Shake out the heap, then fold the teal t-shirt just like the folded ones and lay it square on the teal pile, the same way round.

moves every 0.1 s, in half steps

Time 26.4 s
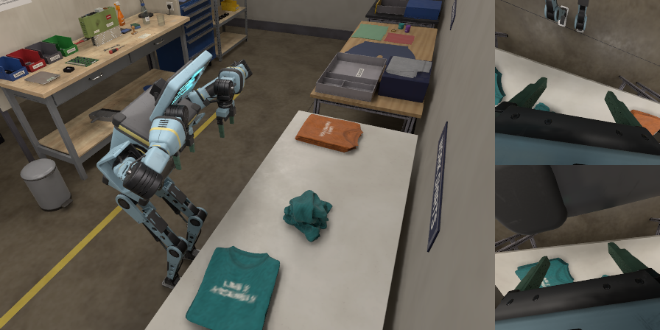C540 R434722525499600500533500594110e415682452 L473727586500600501534499594110e490687660

hold
B502502499
B508506498
B517511496
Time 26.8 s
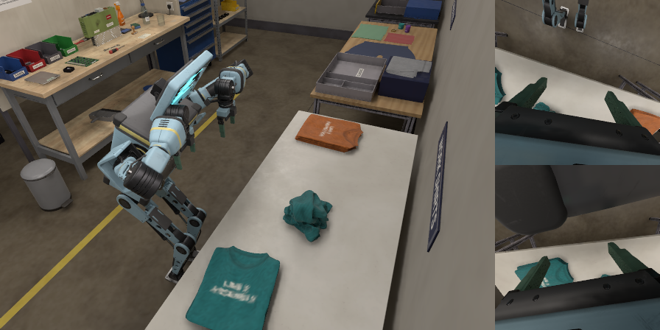C540 R435722526500600500534500594110e416682452 L475727586500600501534499594110e491687660

B525517494
B532522492
B538526491
B543530490
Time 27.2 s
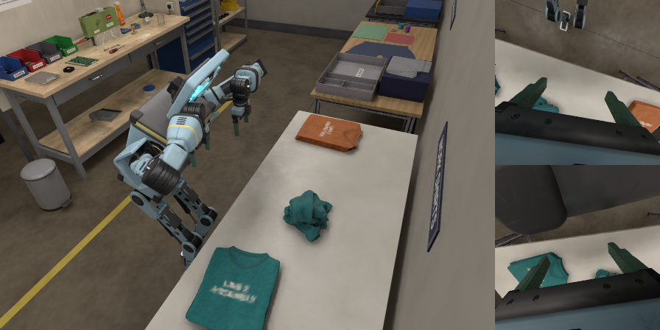C540 R449722529499600500536500593110e429682456 L491727588500600501536499593110e509687662

B547532488
B550534487
B551534487
B551535488
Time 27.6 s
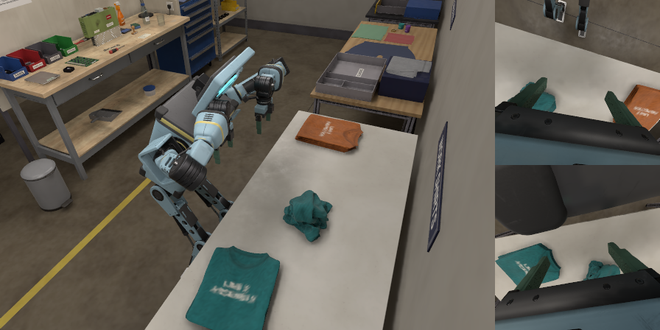C540 R476722533499600500540500592110e450682461 L520727591500600501540499592110e537687663

B549534488
B545531489
B541528490
B536525491
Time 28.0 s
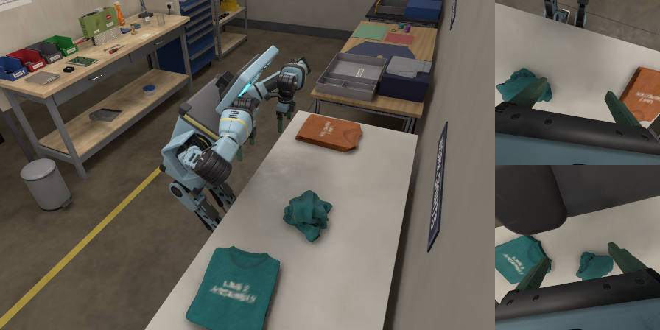C540 R498722536499600500543500590110e470682465 L544727592500600501543500590110e564687664

B530520492
B523515494
B514510496
B506505499
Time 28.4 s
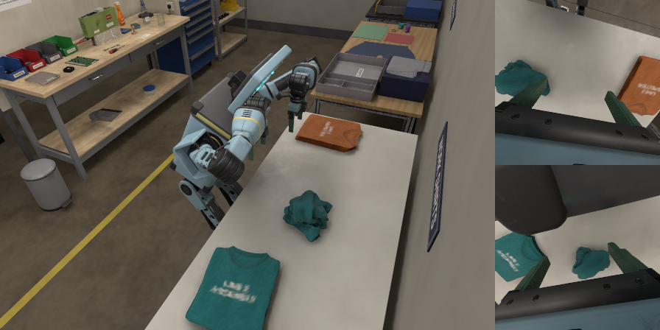C540 R508722537499600500544500590110e480682466 L554727592499600501544500590110e578687664

hold
hold
hold
hold
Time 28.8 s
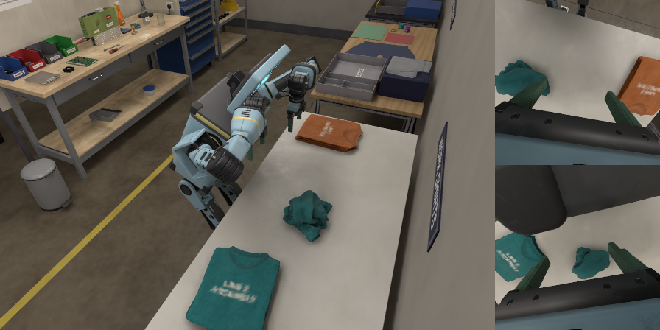C540 R507722537499600500544500590110e480682466 L554727592500600501544499590110e578687664

hold
hold
hold
R502500494501502498500 L501504488500504500500
R505500486502504497500 L504510476498508499500
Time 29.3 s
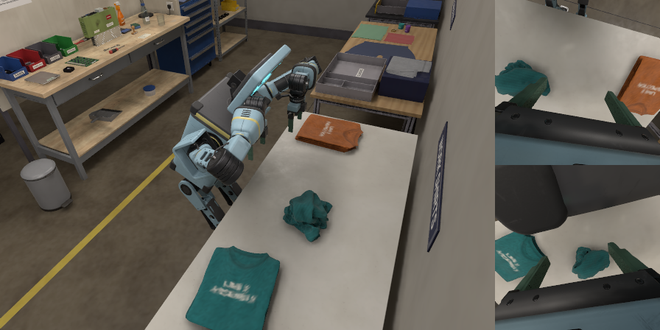C540 R507722537499600500544500590110e480683466 L554727592500600501545499590110e579687663

R507500473505510496500 L508518454497516498500
R512500462509514494500 L508526432496524499496
R516498453510516492500 L511534415496530499500
R517498448511518491500 L515538405495532497500
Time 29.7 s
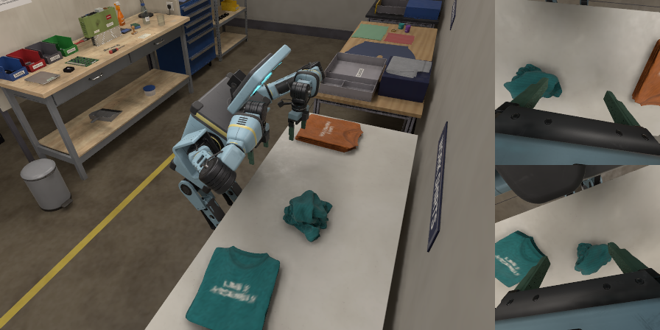C540 R510722529504600506553493585110e473688460 L556733578500600498560501580106e582690651

R516496445510520490500 L515538405492534497500e507518424
R515496447510520490500 L512536406492534497496
R515494450511520491500 L511536410492534497500
R513494450511520491500e447524485 L512536413494534498500
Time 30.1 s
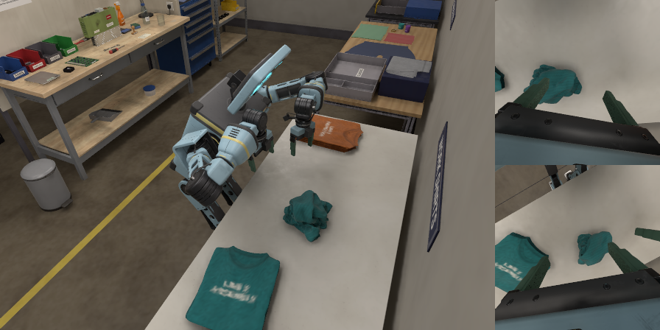C540 R513721517513598513564482575110e461696455 L559742558501600493578503562102e583695634

R513494450511520491500e448522488 L511534418492534497500
R510494454511520491500 L510534422492534497497
R509494455511520491500 L510534429492534497500
R508492457510520490500 L507532437492534497500
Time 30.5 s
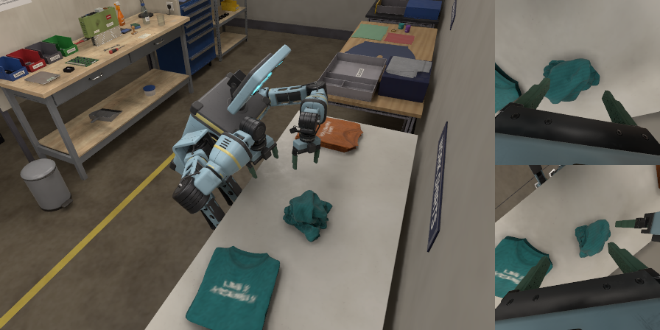C540 R516720508521596519572472563110e450701452 L561748542500599489591504542099e582702621

R504492459510520490500 L506530443492534497500
R502492462511520491500 L504530452493534495496
R498492464513520492500 L501528460495532497500
R494490467515518493500 L500526468494528498500e495516482
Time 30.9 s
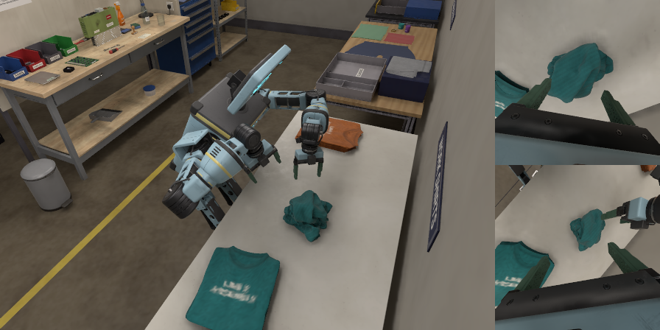C540 R516718498532592523579461547110e441706451 L562756529499599485599503514095e580707613

R491490472521516495500 L498526474496520499500e496514488
R489490473527514499500 L498526479498510499500e494512484
R489488473532512503500 L498526482498506499500
R490486476533512501500 L498526482
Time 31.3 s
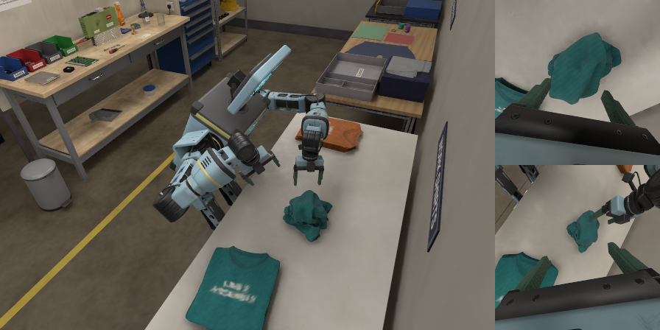C540 R515716493536587534583453532110e433710452 L562761525498599483600503504095e579710610

R490484476533512501500 L498526482500504500500
R490482476532512503500 L497524483501506498500
R490482476532512503500 L497524483
R490482476533512501500 L499524484498504499500
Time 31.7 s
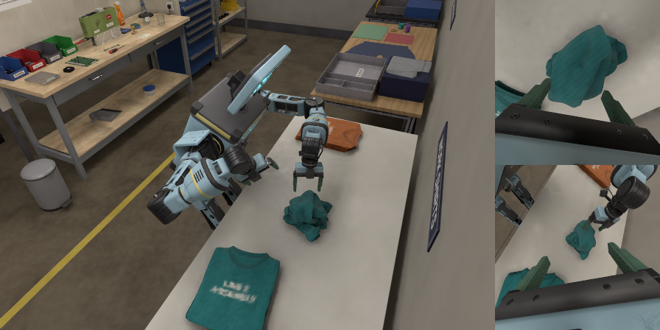C540 R512712487539576552585449511110e427713453 L561767521498599483600502500095e577714606

R490480476533512501500 L498524486498506499500
R490478476532512503500 L498524486500506500500
R489476478532512503500 L498524486500504500500
R489474478533512501500 L499522487500504500500
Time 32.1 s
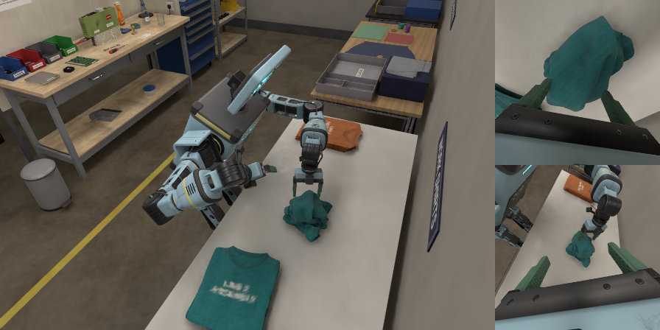C540 R510707482543562565586451490110e422716454 L561772518497599483600502496095e576717603

R492474477533512501500 L498520489500506500500
R492474477532512503500 L498522489498506499500
R490472479530512502500 L500522490498504499500
R489470478532512500500 L499520492500504500500
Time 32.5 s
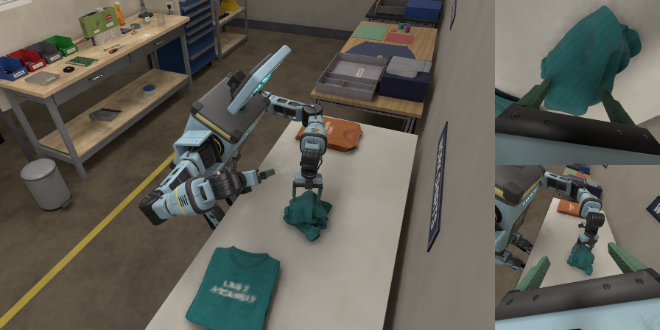C540 R508700476550543575585458468110e418717456 L560777515497598483600502491095e575720601

R489470478533512501500 L499518492501504498500
R489470480532510503500 L499520492501506498500
R489468480532512503500 L499520492500506500500
R489468480533512501500 L500518493498504499500
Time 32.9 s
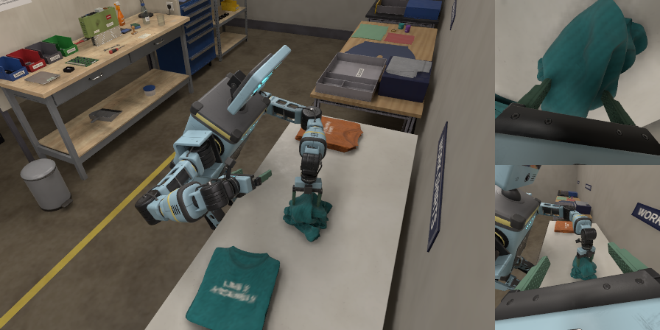C540 R506694471557525579582470451110e414719457 L560782513497599483599501487095e573723599

R489468480533512501500 L499516494498504499500e496502495
R489466480533512501500 L498516496500506500500
R488466482533512501500e480510508 L498514496500506500500
R490466483532512503500e482512509 L500516497500504500500
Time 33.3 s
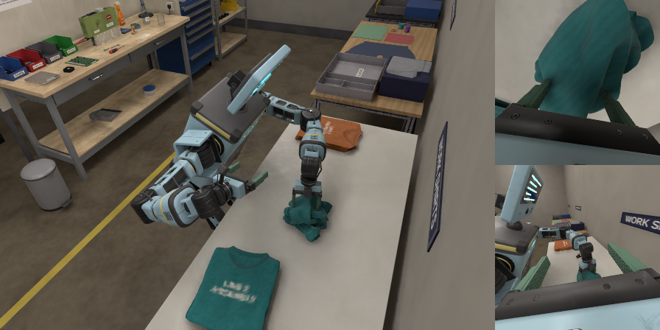C540 R503686467564506577577485437110e409720459 L560785512496599483599501483095e572724598

R489468485528510502500e482508509 L501512498500504500500
R491472489524508500500e484506509 L501508498498504499500
R494482491517506500500 L500508500
R496488495512504501500 L500506500501502498500
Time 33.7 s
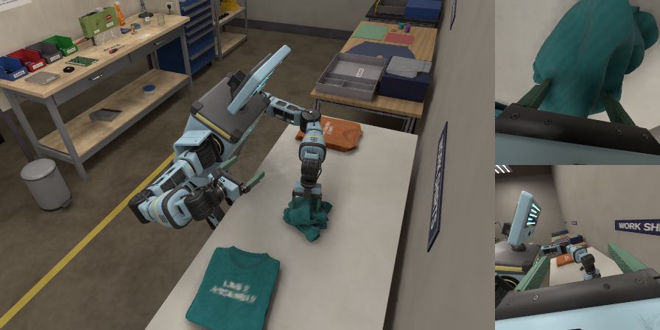C540 R501680464569493572572498431110e406721461 L560787512496598483598500481095e572725598

hold
hold
R500500500
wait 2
L500502500500500500490
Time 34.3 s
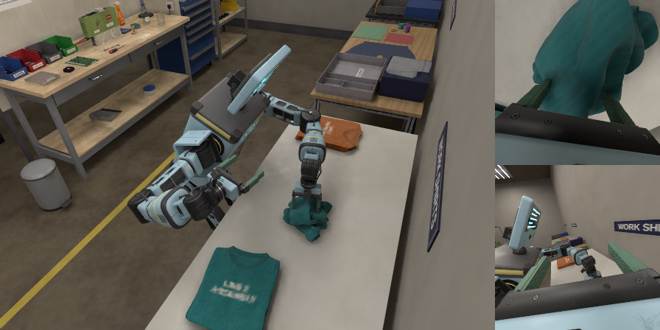C540 R501680464569491571572500430110e406722462 L560788512497599483598500480095e572725597

L500504500500500500490
L502504501500500500490
L502504501500500500490
L500504500500500500490
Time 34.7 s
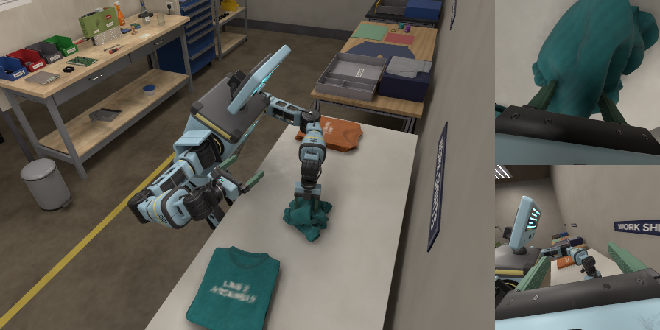C540 R501680464569491571572500430110e406722462 L560788512497599483598500480075e572726597

L500506500500500500490
L500506500500500500490
L500504500500500500490
L500504500500500500490
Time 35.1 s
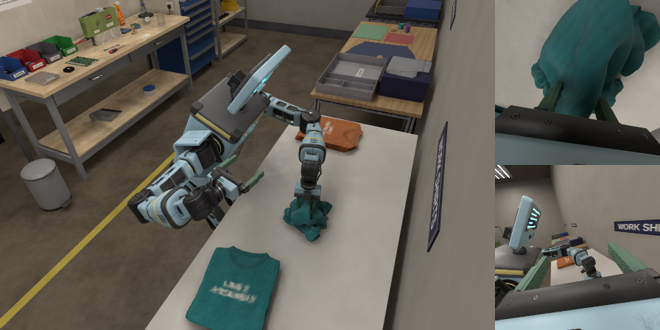C540 R501680464569491571572500430110e406722462 L560789512497599483598500480055e572726597

L500506500500500500490
L500506500500500500490
L500504500500500500490
L500502500500500500490
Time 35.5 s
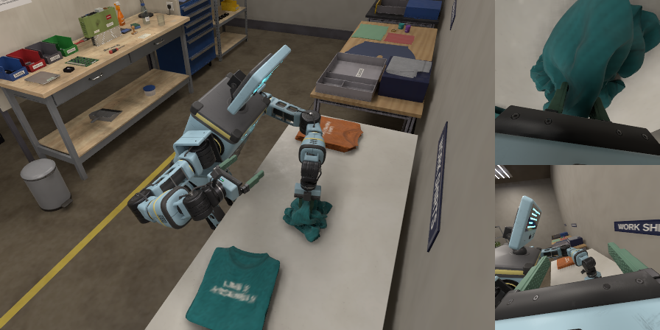C540 R501680464569491571572500430110e406722462 L560790512497599483598500480035e572727597

L500500500500500500490
L500500500500500500490
L500500500500500500490
L500500500500500500490
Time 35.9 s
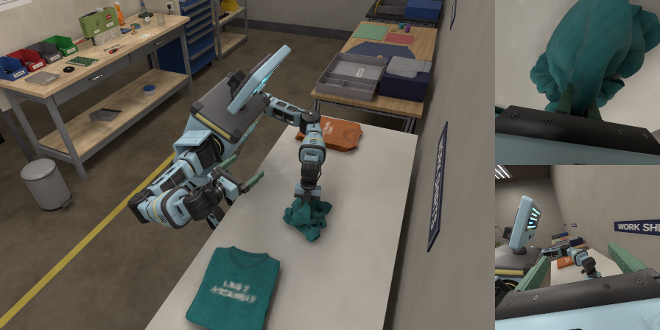C540 R501680464569491571572500430110e406722462 L560790512497599483598500480018e572727597

L500500500500500500491
L500502500500500500493
L500502500500500500493
L500500500500500500494
L500500500500500500494
L500500500500500500494
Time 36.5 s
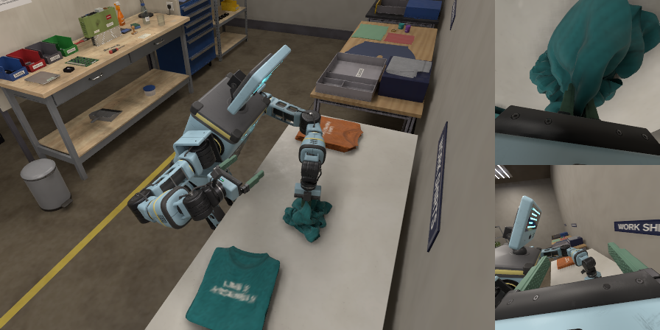C540 R501680464569491571572500430110e406722462 L560790512496599483598500480012e572727597

hold
L500498500
L500488500497498500500
L500472503493498500500
L501446506487498501500
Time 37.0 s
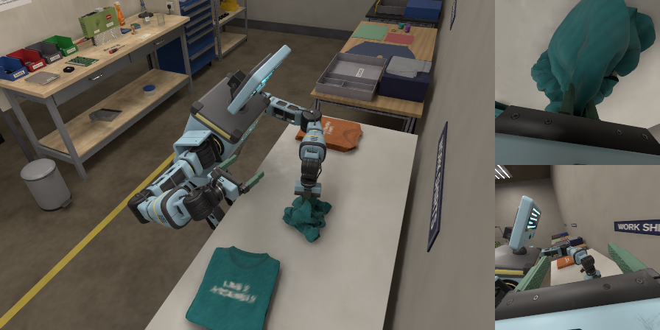C540 R501680464569491571572500430110e406722462 L560786512496598480598500481012e573726599

L501424508483496503500e526462540
L505404511479496502500
L504394512476496503500
L504390512476494503500
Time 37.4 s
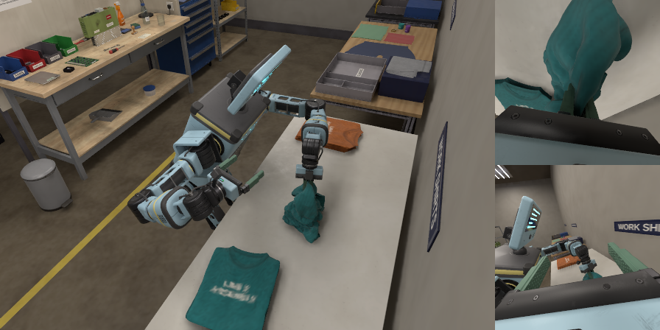C540 R501680464569491571572500430110e406722462 L560764515495593463599499484012e579717609

L504390512478494504500e517458546
L504390512478496504500e514458544
L504390512476496503500e512466545
L504392512476494503500e509466540
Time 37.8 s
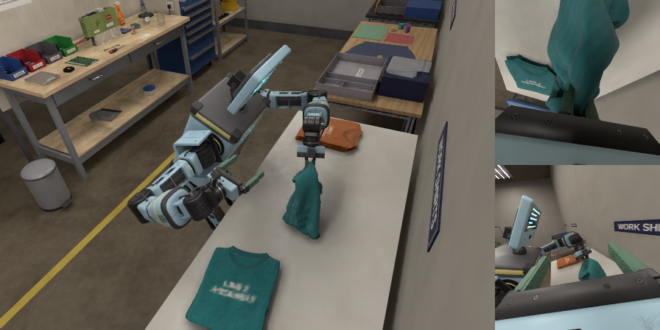C540 R501680464569491571572500430110e406722462 L561740517494585447599499488011e582709619

L504386512475494504500e505462538
L504390512475494504500
L504390512474494502500
L504390512474496502500
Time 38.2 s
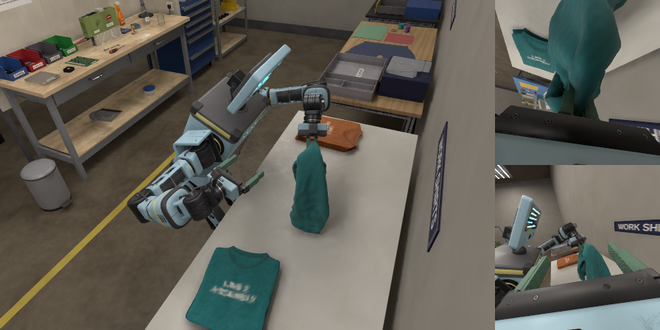C540 R501680464569491571572500430110e406721462 L562716520495573432600500492011e583702627

L504388512472496502500
L504386512467496502500e499472536
L504384512466494500500
L502384514464494499500
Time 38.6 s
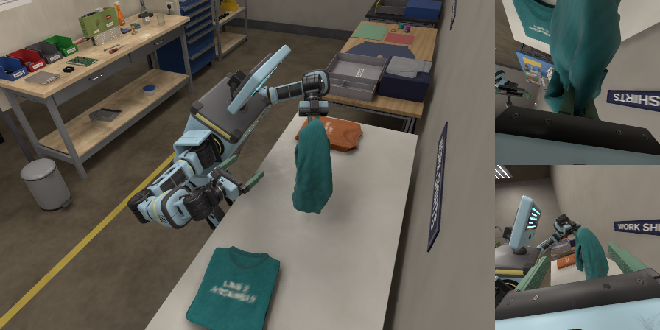C540 R501680464569491571572500430110e406721462 L563690522497555416600499495011e583696634

L504386512463496501500
L504386512463496501500
L505384513464496499500e495478518
L504384515466494500500
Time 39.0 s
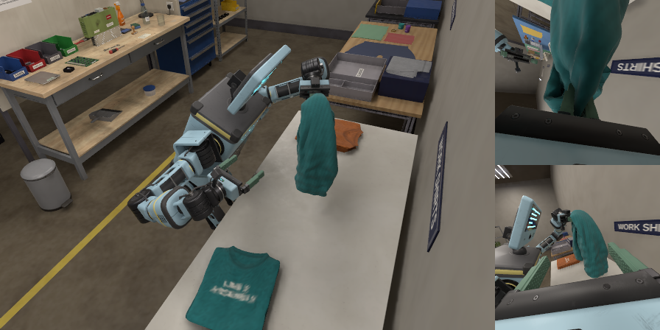C540 R501680464569491571572500430110e406721462 L564665525499530405600498498011e583693638

L503384517464494502500
L503386517463496501500
L504384515464496499500
L503384517464494499500e490476500
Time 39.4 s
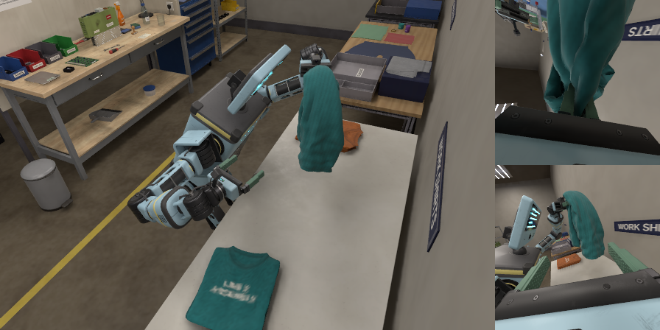C540 R501680464569491571572500430110e406721462 L564643528501508400600498501011e581689639

L503384517463494501500e488474499
L503382519463496501500e487476494
L505388518466496500500e486476488
L503398517468496500500
